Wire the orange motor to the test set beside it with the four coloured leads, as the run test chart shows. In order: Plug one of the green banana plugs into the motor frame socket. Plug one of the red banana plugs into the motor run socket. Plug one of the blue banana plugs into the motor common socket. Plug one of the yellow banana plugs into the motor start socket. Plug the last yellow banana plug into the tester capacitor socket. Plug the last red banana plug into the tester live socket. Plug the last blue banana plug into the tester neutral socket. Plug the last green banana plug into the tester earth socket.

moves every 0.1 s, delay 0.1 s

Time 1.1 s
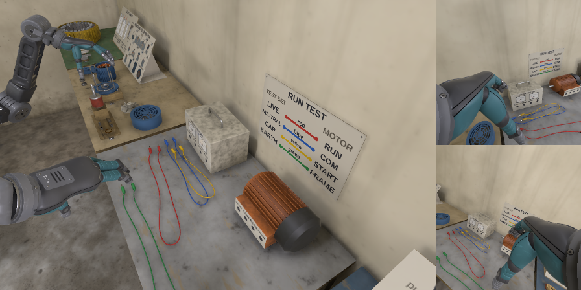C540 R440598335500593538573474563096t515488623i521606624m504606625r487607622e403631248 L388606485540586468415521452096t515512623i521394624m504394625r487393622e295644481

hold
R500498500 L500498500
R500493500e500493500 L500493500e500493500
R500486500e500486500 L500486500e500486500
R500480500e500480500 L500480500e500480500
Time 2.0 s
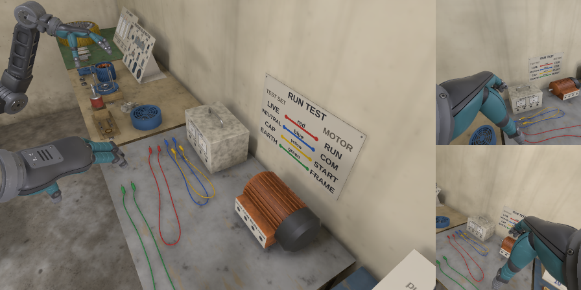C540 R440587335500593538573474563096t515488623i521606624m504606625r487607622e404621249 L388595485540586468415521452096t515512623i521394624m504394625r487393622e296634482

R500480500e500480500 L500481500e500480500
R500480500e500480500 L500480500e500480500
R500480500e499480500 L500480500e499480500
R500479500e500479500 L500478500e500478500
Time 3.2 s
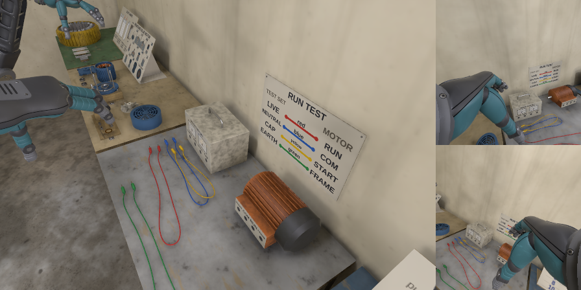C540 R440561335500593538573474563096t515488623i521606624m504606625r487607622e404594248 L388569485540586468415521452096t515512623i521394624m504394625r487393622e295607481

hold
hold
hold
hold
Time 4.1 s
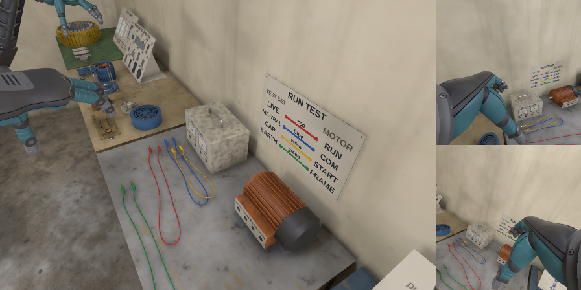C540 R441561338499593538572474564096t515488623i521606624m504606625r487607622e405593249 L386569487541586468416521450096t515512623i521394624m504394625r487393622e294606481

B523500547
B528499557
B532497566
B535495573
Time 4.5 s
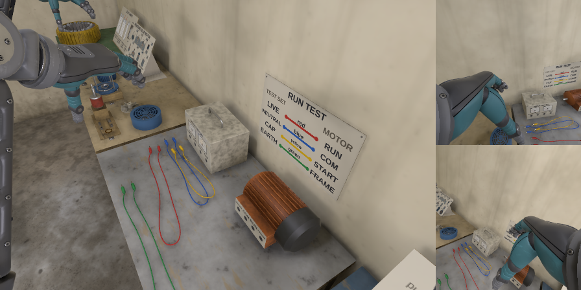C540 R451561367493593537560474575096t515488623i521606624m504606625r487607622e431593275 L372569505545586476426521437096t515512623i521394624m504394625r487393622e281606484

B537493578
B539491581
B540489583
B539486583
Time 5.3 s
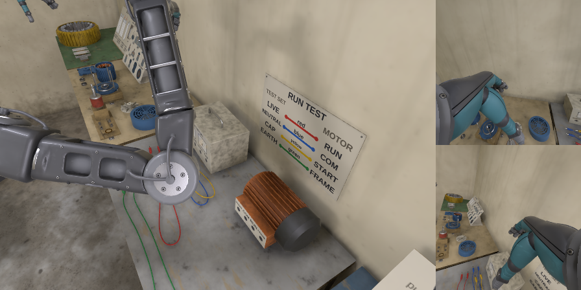C540 R459561438478593531524474594096t515488623i521606624m504606625r487607622e477593341 L331569531551586497458522412096t515512623i521394624m504394625r487393622e258606475

B521484555
B517487545
B512490535
B507493523
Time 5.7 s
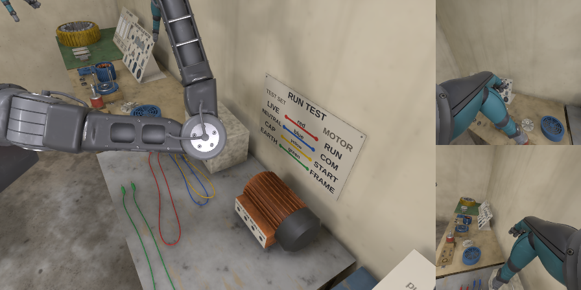C540 R456561462474593527508474596096t515488623i521606624m504606625r487607622e490593374 L314569533551586505473522406096t515512623i521394624m504394625r487393622e250606465

hold
hold
hold
hold
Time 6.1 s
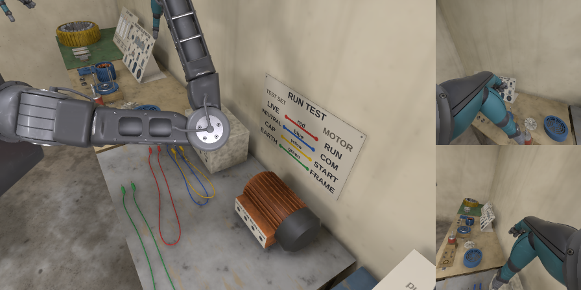C540 R455561464473593527507474596096t515488623i521606624m504606625r487607622e491593377 L312569533551586506475521406096t515512623i521394624m504394625r487393622e249606464

hold
hold
hold
Ri499500500m500495500r500499500
Ri497500500m500471496r500482501
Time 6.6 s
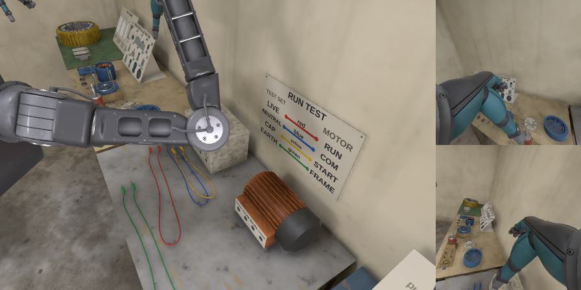C540 R455561464473593527507474596096t515488623i521606624m504606625r487607622e491593377 L312569533551586506475521406096t515512623i521394624m504394625r487393622e249606464

Ri495500500m501447477r501452490
Rm502448460r502438461
Ri497500500m502470456r502458450
Rr502484462
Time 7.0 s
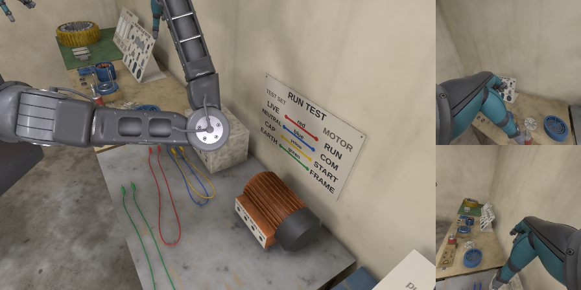C540 R455561464473593527507474596073t515488623i516604624m505548594r489546597e491593377 L312569533551586506475521406096t515512623i521394624m504394625r487393622e249606464

Rm500499489r501498481
Rm500499497r500500492
hold
hold
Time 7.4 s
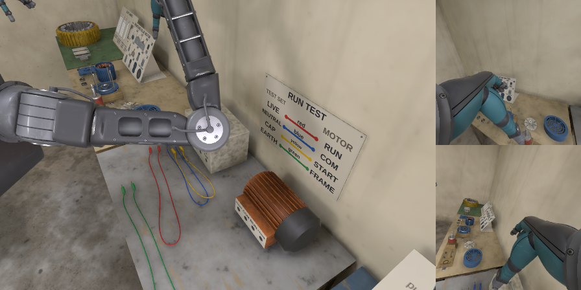C540 R455561464473593527507474596072t515488623i515605624m506543575r490541567e491593377 L312569533551586506475521406096t515512623i521394624m504394625r487393622e249606464

R498501502500500502500
R495502504500501504500
R492504507500501507500
R490505508500501509500e499504500
R488506510499501511500e499505501
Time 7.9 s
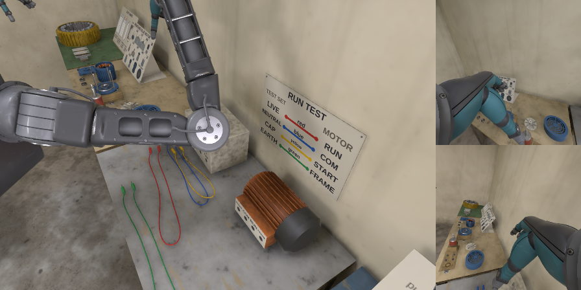C540 R453561465469591527509474596072t515488623i515605624m506543575r490541566e491595377 L312569533551586506475521406096t515512623i521394624m504394625r487393622e249606464

R485507512499502514500e499506500
R482509514499502517500e497509503
R480509515498503519500e497511502
R478509515497503521500e497511502
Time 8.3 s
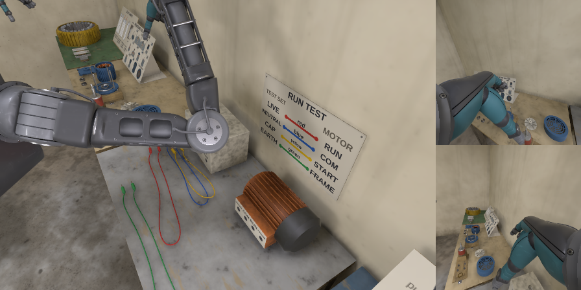C540 R446564471450582527517479596072t515488623i515605624m506543575r490541566e490598378 L312569533551586506475521406096t515512623i521394624m504394625r487393622e249606464

R476510516496503524500e496514503
R475511517496503527500e495515502
R474511517494504530500e495516501
R474511516492504532500e494517501
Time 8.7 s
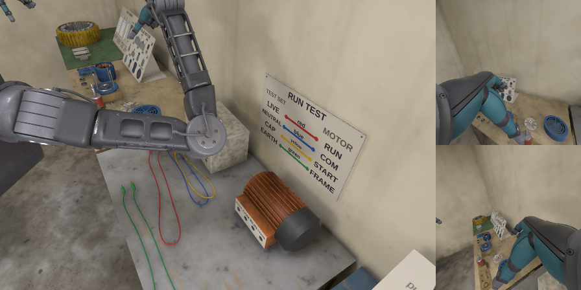C540 R435568478426562526527492596072t515488623i515605624m506543575r490541566e488604379 L312569533551586506475521406096t515512623i521394624m504394625r487393622e249606464

R474510515491504534500e493519501
R474510515490504536500e492519500
R475510514488504539500e492520498
R477510513486504541500e491521498
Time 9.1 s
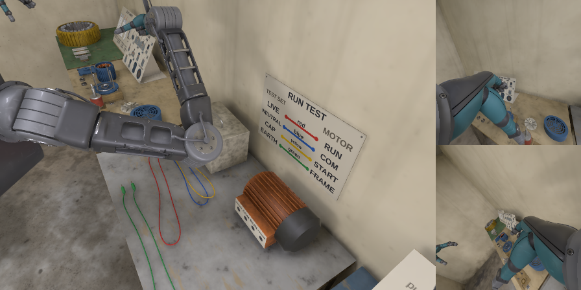C540 R424570484406523525530520593072t515488623i515605624m506543575r490541566e485611380 L312569533551586506475521406096t515512623i521394624m504394625r487393622e249606464

R480511513484503543500e490522497
R483512512482503545500e488523496
R487514511480502546500e487523494
R489517510479502548500e486524493
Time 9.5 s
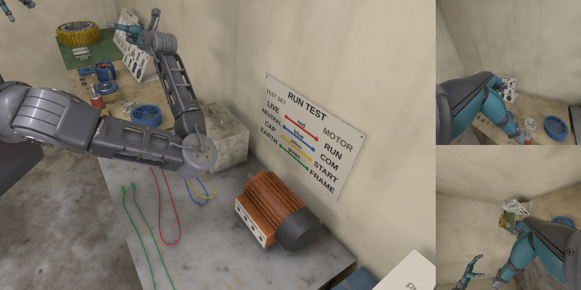C540 R417572489407476530515550585072t515488623i515605624m506543575r490541566e482618379 L312569533551586506475521406096t515512623i521394624m504394625r487393622e249606464

R493519510478502550500e486523491
R496522509477501551500e485523489
R500525507477500553500e484523488
R502530505477500554500e483523486
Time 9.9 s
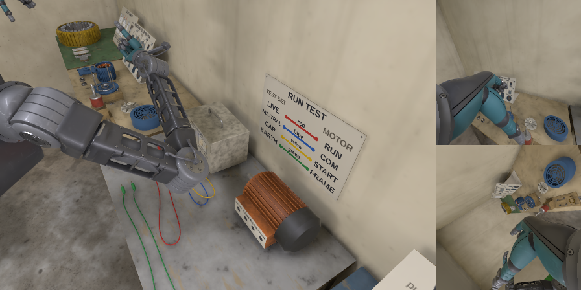C540 R415579494448429549466569564072t515488623i515605624m506543575r490541566e474630374 L312569533551586506475521406096t515512623i521394624m504394625r487393622e249606464

R504535503477499555500e482522484
R505538501478499556500e481520483
R506543499478499556500e480520482
R505547495479500557500e479518480
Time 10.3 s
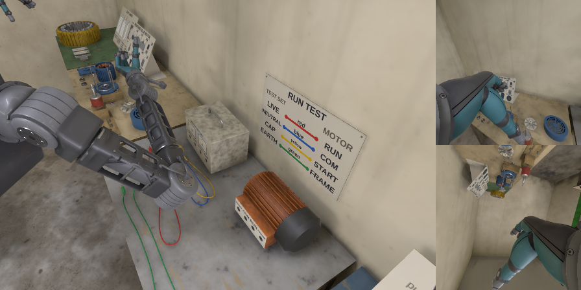C540 R419594496507431572420539545072t515488623i515605624m506543575r490541566e466639368 L312569533551586506475521406096t515512623i521394624m504394625r487393622e249606464

R504549491481501557500e479517479
R503552488483502558500e478515478
R501554484485503557500e478514478
R499554480487505556500e478512477
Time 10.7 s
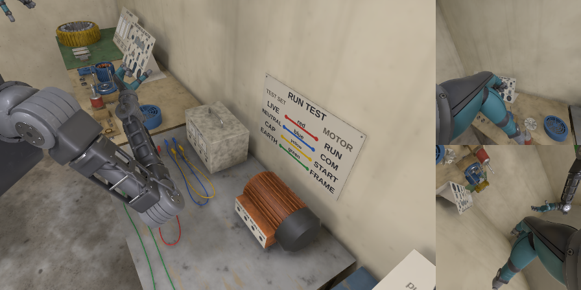C540 R422613493546469583411486544072t515488623i515605624m506543575r490541566e459644361 L312569533551586506475521406096t515512623i521394624m504394625r487393622e249606464

R497554476488507555500e477511477
R495552473490509554500e476509476
R494551470492512553500e476507476
R493549468493514550500e477506477
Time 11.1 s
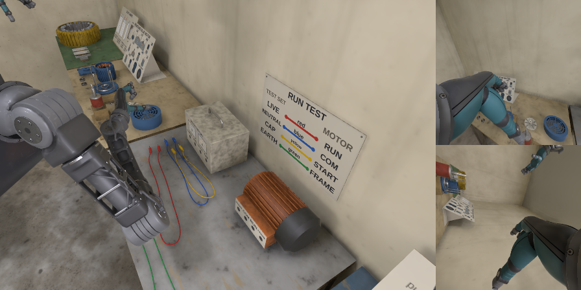C540 R421637483556525579449436557072t515488623i515605624m506543575r490541566e450648351 L312569533551586506475521406096t515512623i521394624m504394625r487393622e249606464

R491546465495516548500e477504477
R490543463496518545500e478503477
R489539462497519542500e478501478
R488536461497520538500e478500479
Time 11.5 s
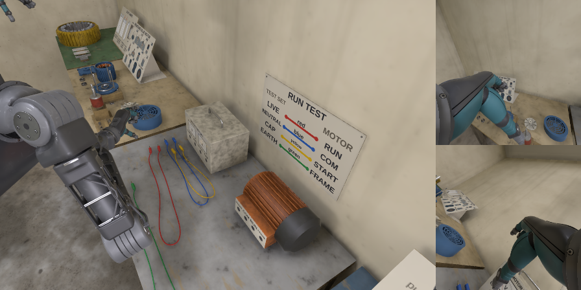C540 R417658468540565565513426566072t515488623i515605624m506543575r490541566e441650342 L312569533551586506475521406096t515512623i521394624m504394625r487393622e249606464

R488532460498522535500e479499480
R488528460498523532500e480498481
R489525460498523529500e481497482
R489522461498523525500e481496483
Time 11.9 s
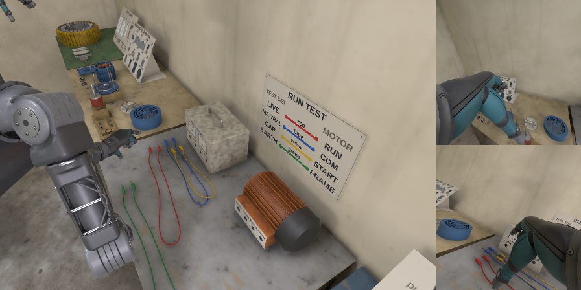C540 R411672451520582554565448555072t515488623i515605624m506543575r490541566e433649333 L312569533551586506475521406096t515512623i521394624m504394625r487393622e249606464

R489519463498522522500e483496484
R489516465499521519500e484496486
R491513466499520516500e486496487
R491511468498519514500e486496488
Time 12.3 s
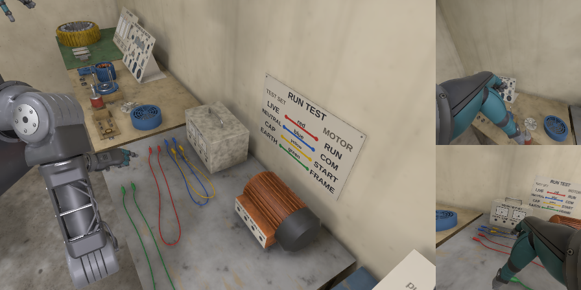C540 R405681434507588548593477527072t515488623i515605624m506543575r490541566e425647325 L312569533551586506475521406096t515512623i521394624m504394625r487393622e249606464

R492509471498518512500e487495490
R492507475498516510500e489496491
R493506478499514508500e491496492
R495504481499511506500e493497494
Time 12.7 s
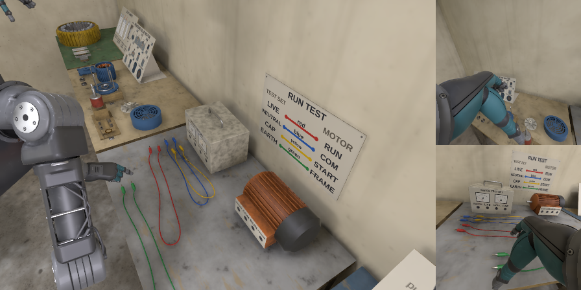C540 R402684422504589545600494504072t515488623i515605624m506543575r490541566e420645321 L312569533551586506475521406096t515512623i521394624m504394625r487393622e249606464

R496503484499509504500e494497495
R497502488499507503500e495498496
R497501492499505502500e496499498
hold
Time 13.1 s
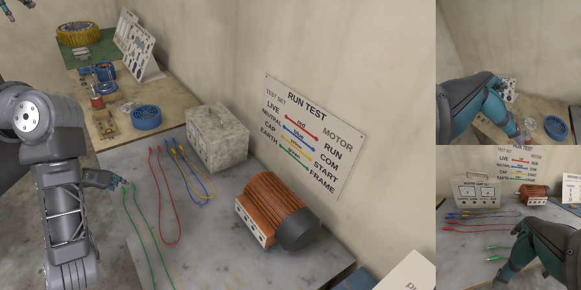C540 R400686416505590543600499491072t515488623i515605624m506543575r490541566e418644319 L312569533551586506475521406096t515512623i521394624m504394625r487393622e249606464

R499500499500501501500
hold
hold
R501504502499496500500t500508501i500487501
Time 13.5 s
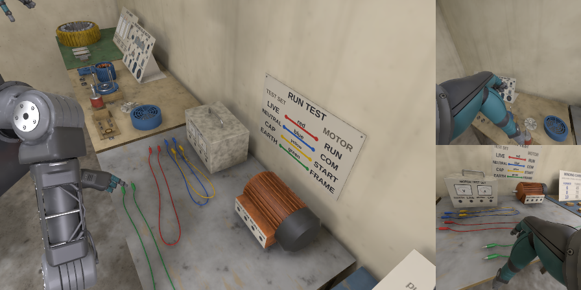C540 R400686415504590543599500490072t515488623i515605624m506543575r490541566e418644319 L312569533551586506475521406096t515512623i521394624m504394625r487393622e249606464

R503508504499491500500t500512501i500484500
R505512506500487499500t500513501i500486496
R505514507500484499500t500511497i500486484
R505516508499483500500t500511490i501488484
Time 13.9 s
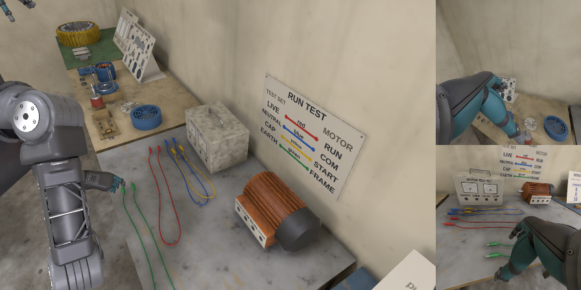C540 R401689417499590543600500503049t515501624i515587622m506543575r490541566e426643319 L312569533551586506475521406096t515512623i521394624m504394625r487393622e249606464

R505517509499483500500t500513483i501490489
R505518509499483500500i501491497
R504520509500483500500t501511491i501494499e531495509
R504520509500484500500t502510497i501495500
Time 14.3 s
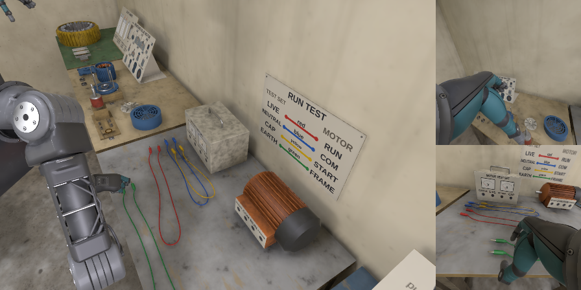C540 R402696420490591540597500524029t516515609i516574608m506543575r490541566e434642321 L312569533551586506475521406096t515512623i521394624m504394625r487393622e249606464

R503520509500486500500t502511499i501495500
R501520507499489500500t500502499i501495498m500500499r500500499
R500520506499493500500t499498500i500497500m500501500
R501516504500496500500t500501500r500499500
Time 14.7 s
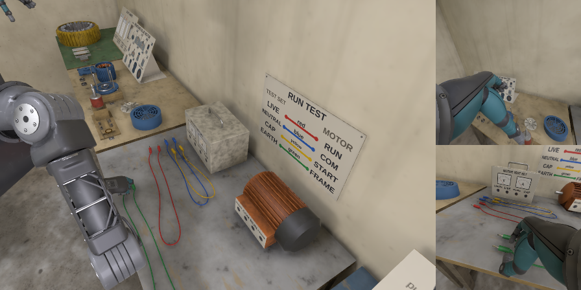C540 R403704423483591537590500543014t517526606i518567607m506543574r490541566e443641325 L312569533551586506475521406096t515512623i521394624m504394625r487393622e249606464

R501511502
R503508501i500499500
R503507501t500507497i501492496m500500498r500500498
R504507502t500501500i500500499m500499500r500501500
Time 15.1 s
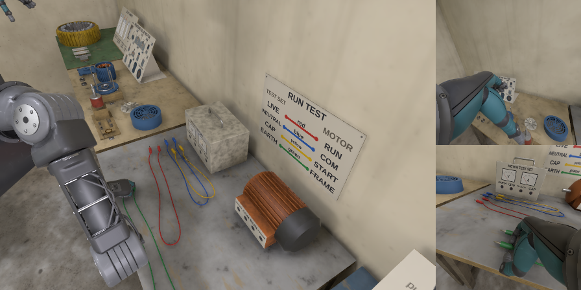C540 R404710425481591537589500546013t517527606i517565608m506544574r490540566e444641326 L312569533551586506475521406096t515512623i521394624m504394625r487393622e249606464

R503507502i500502501
R502505501m500500501r500500501
R501505500t500498502
Rt499498503i499503502
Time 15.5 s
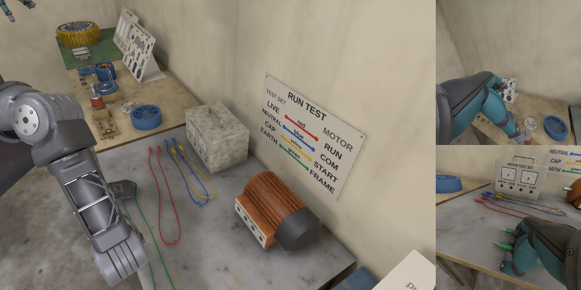C540 R405711425481591537589500546010t518529605i518564606m506543574r490540566e444641326 L312569533551586506475521406096t515512623i521394624m504394625r487393622e249606464

Ri499504502
Rt499501503i499501502
R501505500t500502501i500498500m500500499r500500499
R501504501t500507499i501493498m500500497r500500497
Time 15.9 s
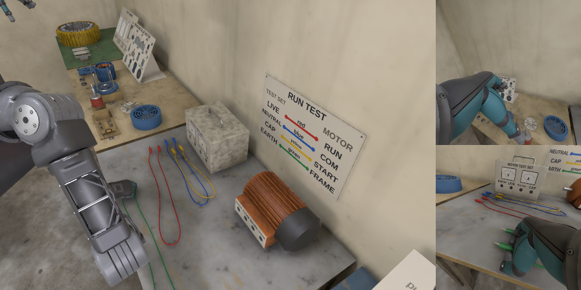C540 R405711425481591537589500546010t518529605i518564607m506543574r490540566e444641326 L312569533551586506475521406096t515512623i521394624m504394625r487393622e249606464

R502504501t501511496i502489495
Rm500500497r500500497
R501501500t500507498i501494498m500500497r500500497
Rm500500497
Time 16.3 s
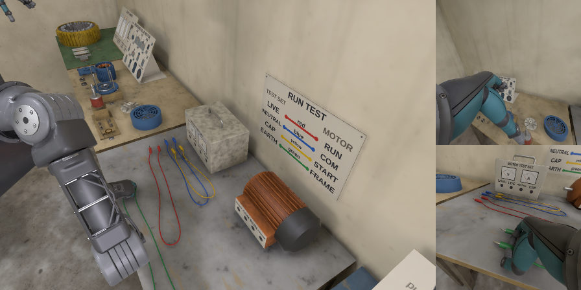C540 R405711425481591537589500546001t519535604i519558605m506544570r490540562e444641327 L312569533551586506475521406096t515512623i521394624m504394625r487393622e249606464

R501497500t500507498i501493498m500500497r500500497
R501494500t500508497i501492497m500500497r500501497e504498501
R500488500t500507497i501492497m500500497e505497501
R499484500t500504499i501495499m500500497r500501497
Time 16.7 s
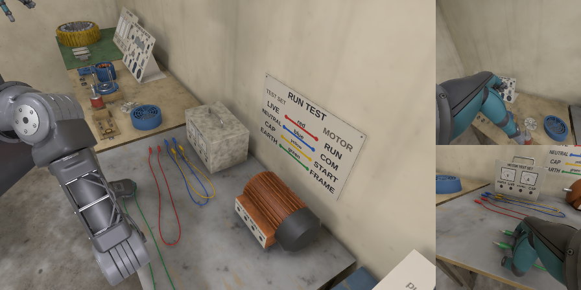C540 R405709425481591537589500546000t518535605i519558606m506544566r490541558e446641327 L312569533551586506475521406096t515512623i521394624m504394625r487393622e249606464

R499487499t500503499i501496499m500500497r500501498
Rm500501498
Rr500501499
Rm500501499r500501499
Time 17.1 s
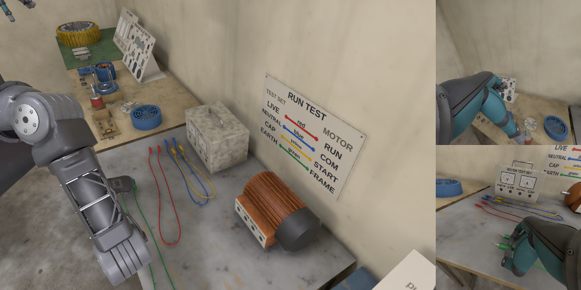C540 R405705425481591537589500546001t518535605i519558608m506544563r490542556e446640326 L312569533551586506475521406096t515512623i521394624m504394625r487393622e249606464

R501500500
R506494496500503499500
R514487490500507498500
R524481481499511497500
R533477475499515496500e510481483
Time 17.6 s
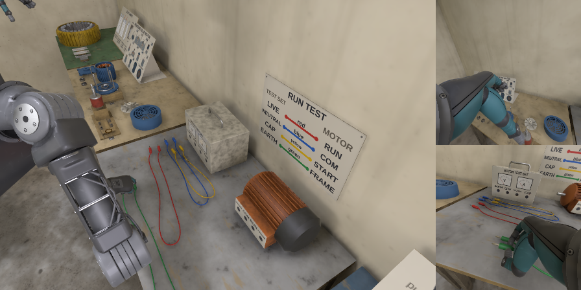C540 R408703424484591537591499542002t518535605i519558608m506545562r490543556e447638324 L312569533551586506475521406096t515512623i521394624m504394625r487393622e249606464

R538478472499517496500i500495497e511479483
R540482472499518495500t500505498e509479484
R539487474499519495500t500506497i501494496e504483485
R538490477499519494500t501507497i502493496e501487488
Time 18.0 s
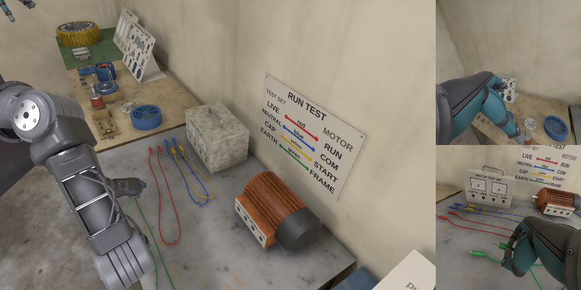C540 R423694413497592538598494521002t518535605i518558607m506545562r490543556e451630317 L312569533551586506475521406096t515512623i521394624m504394625r487393622e249606464

R539494477499519494500t501508496i502492495e500488489
R541496475499519494500t501509496i502491495e501487489
R541498471499519495500e502483487
R540499467499518495500t501510496i501490495e503481487
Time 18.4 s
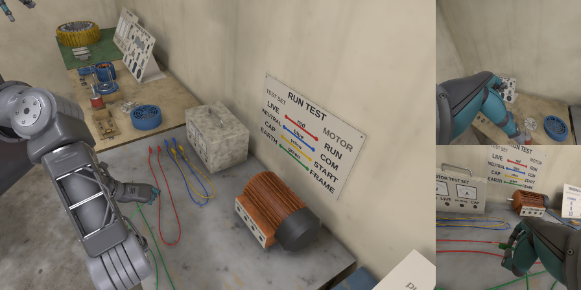C540 R439691403514592535599487495001t518535605i520558607m506545562r490543555e452624312 L312569533551586506475521406096t515512623i521394624m504394625r487393622e249606464

R540500466499517495500e502479487
R542501467499518495500e500483488
R543501468499518495500e497485489
R543502469499519495500e495489490
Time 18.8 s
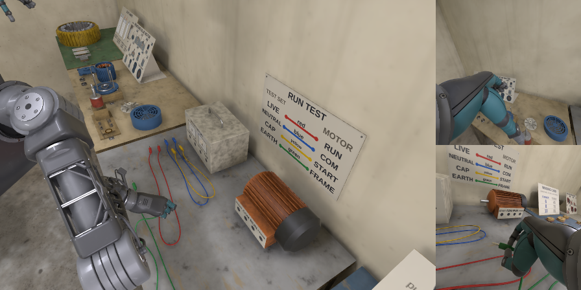C540 R457691389528591529594480471001t518535606i519557607m506545562r490543555e453616307 L312569533551586506475521406096t515512623i521394624m504394625r487393622e249606464

R543502470499519495500e486495488
R544503471499518495500e468504483
R544503470499518495500e452513483
R544504470499518495500e447521489
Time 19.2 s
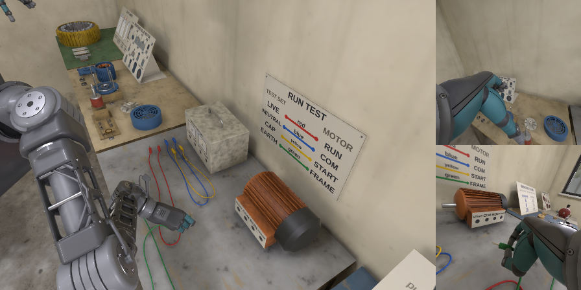C540 R477692374542589517580473446001t518535606i519557607m506545562r490543555e441614300 L312569533551586506475521406096t515512623i521394624m504394625r487393622e249606464

R545505472499518494500e449528499
R547506474499517494500e462531508
R548507477499517495500e484529516
R549509482499517495500e504527521
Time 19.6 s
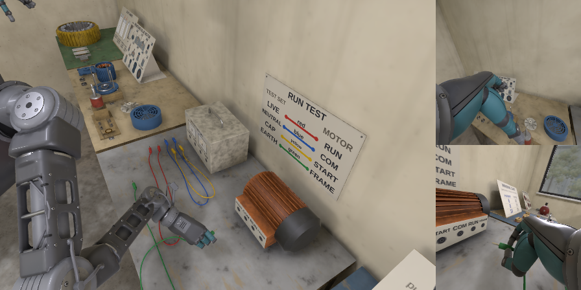C540 R494694363550586506564468430001t518535606i519557607m506545562r490543555e427623300 L312569533551586506475521406096t515512623i521394624m504394625r487393622e249606464

R547510490499515496500e514526525
R541511497499513496500e518524527
R532510502499510497500
R524508504500507498500
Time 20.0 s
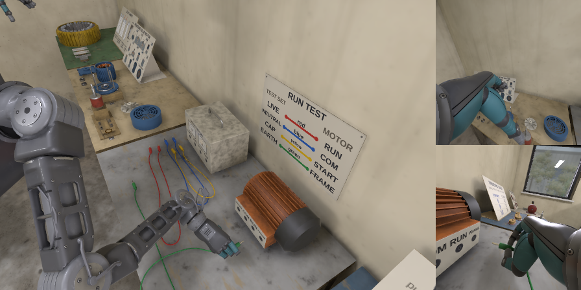C540 R514698357555583492544463418001t518535606i519557607m506545562r490543555e433635312 L312569533551586506475521406096t515512623i521394624m504394625r487393622e249606464

R513505503t501509496i501491495
R505502502t501505498i501494497
Rt501504499i501496498
Rt501504498
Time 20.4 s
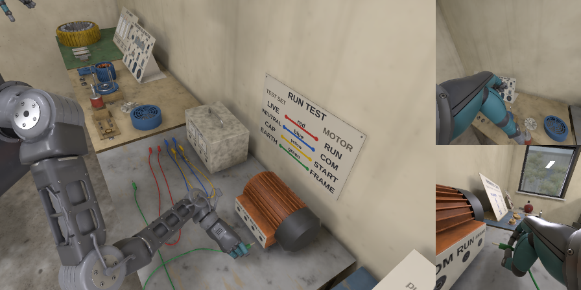C540 R519700358556582490540463416001t518535606i519557607m506545562r490543555e435637315 L312569533551586506475521406096t515512623i521394624m504394625r487393622e249606464

hold
R503501503499500501500
R507502506498500503500
R510501508498500503500
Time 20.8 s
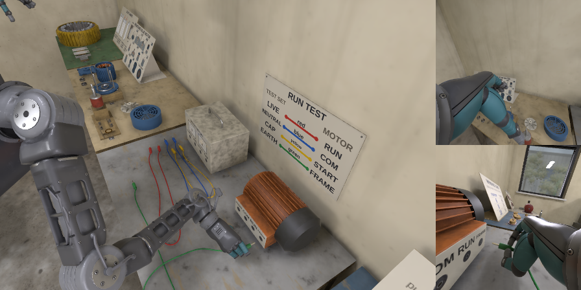C540 R519700358555583489540463416002t519535606i519557607m506545562r490543555e435637316 L312569533551586506475521406096t515512623i521394624m504394625r487393622e249606464

R510501506
R508500504
R507500503
R507500504
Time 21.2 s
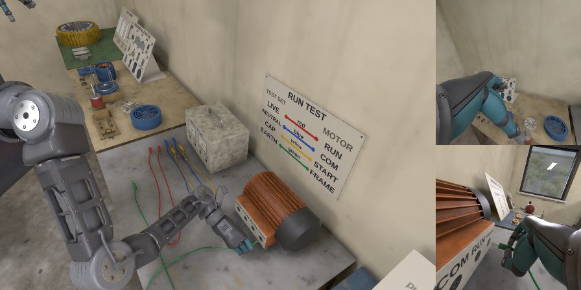C540 R523701361553584488541462417002t519535606i519557607m506545562r490543555e438639319 L312569533551586506475521406096t515512623i521394624m504394625r487393622e249606464

R506500504
hold
Rt501506498i501494497
Rt501507497i501493496
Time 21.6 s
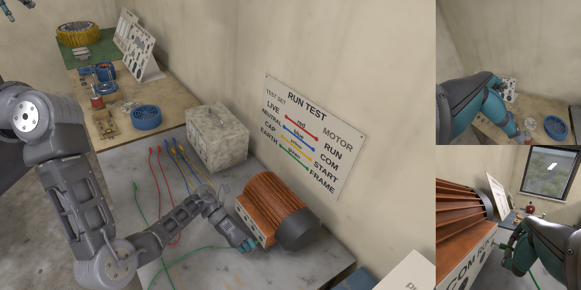C540 R525701361553584488541462417001t518535606i519558607m506545562r490543555e439639320 L312569533551586506475521406096t515512623i521394624m504394625r487393622e249606464

Rt501508497i501492496
Rt502509496i502491495
R499499499t502510495i502490494
R495499497
R495500497t502509496i502491495e499497495
